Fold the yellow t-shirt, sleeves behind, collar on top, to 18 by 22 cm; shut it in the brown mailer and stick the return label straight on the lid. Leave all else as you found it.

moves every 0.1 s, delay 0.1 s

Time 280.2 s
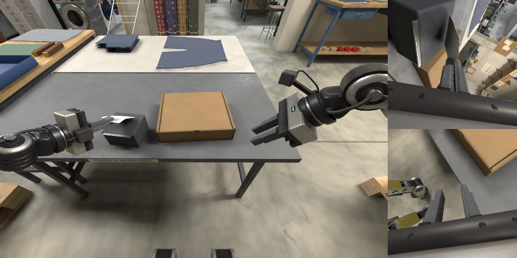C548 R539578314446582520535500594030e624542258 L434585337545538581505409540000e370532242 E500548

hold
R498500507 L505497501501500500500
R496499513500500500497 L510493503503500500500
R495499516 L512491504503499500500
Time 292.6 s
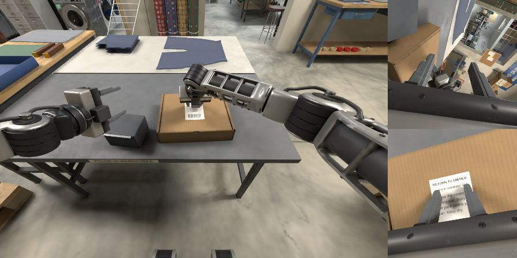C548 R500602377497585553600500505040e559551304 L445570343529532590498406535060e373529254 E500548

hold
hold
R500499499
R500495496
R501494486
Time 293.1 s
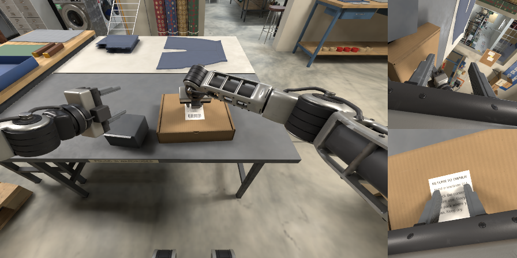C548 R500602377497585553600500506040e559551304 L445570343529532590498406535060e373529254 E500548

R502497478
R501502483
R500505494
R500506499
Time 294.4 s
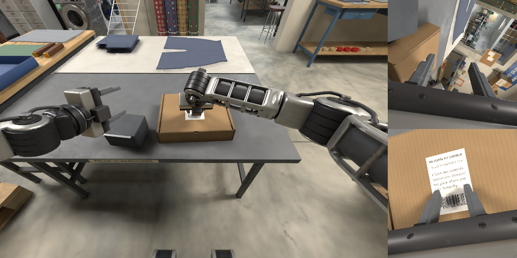C548 R501601364497585553600500505040e567553302 L445570343529532590498406535060e373529254 E500548

R500506499
R500505500
R500503500
hold
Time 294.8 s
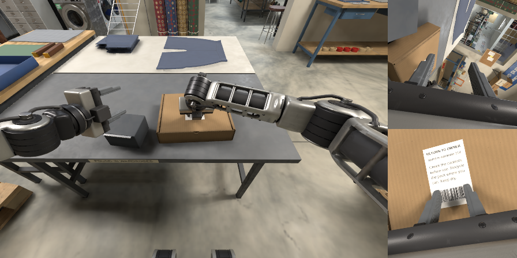C548 R501603363497585553600500505040e567554302 L445570343529532590498406535060e373529254 E500548

hold
R501496499500500500505 L500500501500500500505
R502490498500500500510 L500500501500500500510
R502485499
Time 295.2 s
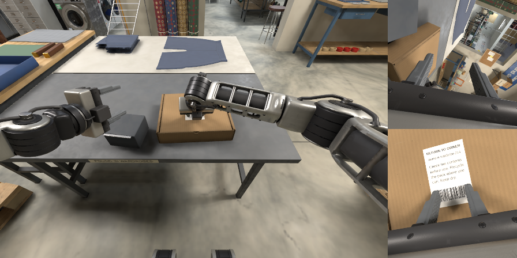C548 R501602362497585553600500505050e568554302 L445570343529532590498406535070e373529254 E500548

R504485497500499500510 L500500500500500500506
R514482493501496500500
R526479488502494501510 L500500500500500500507
R533478486503492501500
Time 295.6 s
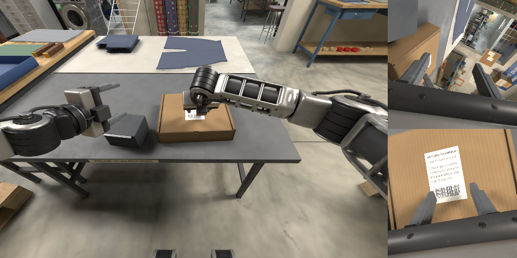C548 R506594360495584554600500509070e572551302 L445570343529532590498406535083e373529254 E500548

R534479485503491501510 L500500499500500500507
R533478485503492501500
R533478485502492500510 L500500500500500500506
R533478485502492500500
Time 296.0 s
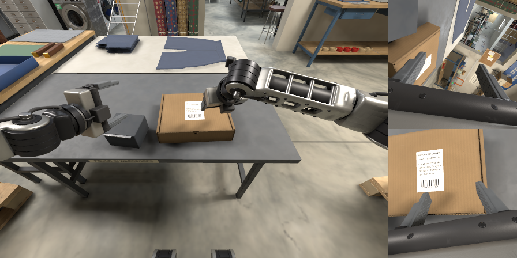C548 R520585353487581557598501521090e591548295 L445570343529532590498406534096e373529254 E500548

R533479485503492501510 L500500500500500500507
R533478485503491501500
R533479485502491501510 L500500500500500500507
R533478485503492501500
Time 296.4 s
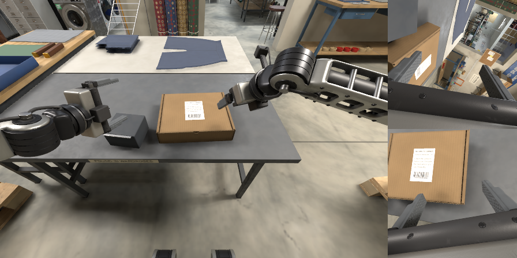C548 R534575347479579558594501534110e608543284 L445570343530532590498406534110e373529254 E500548

R531480486503493500500
R519487491502495500500
hold
hold
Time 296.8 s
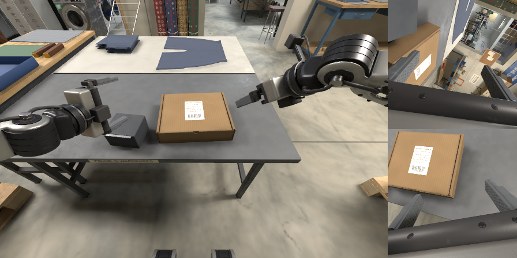C548 R544568342473576559591500542110e619538271 L445569343530532590498406534110e373529254 E500548

hold
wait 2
R501501501
hold
hold
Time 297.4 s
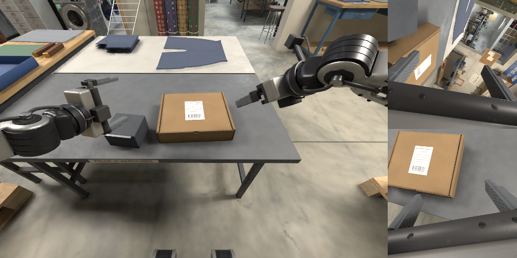C548 R544569342473576559591500542110e619538271 L445570343530532590498406534110e373529254 E500548

L500500499
hold
L500500500
hold
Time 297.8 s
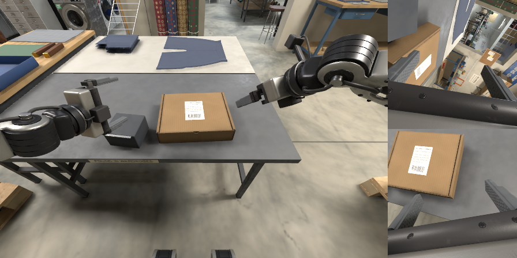C548 R545569342473576559591500542110e619538271 L445570343530532590498406534110e373529254 E500548

hold
hold
hold
hold
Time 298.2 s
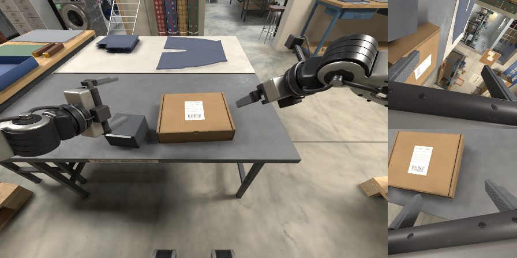C548 R545569342473576559591500542110e619538271 L445570343530532590498406534110e373529254 E500548

hold
hold
hold
hold
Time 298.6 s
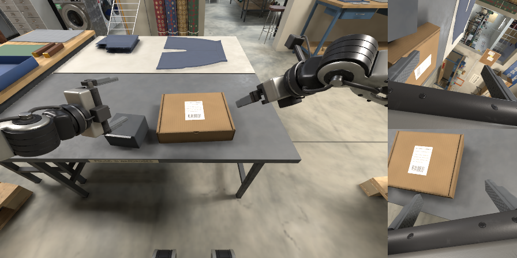C548 R545569342473576559591500542110e619538271 L445570343530532590498406534110e373529254 E500548

done
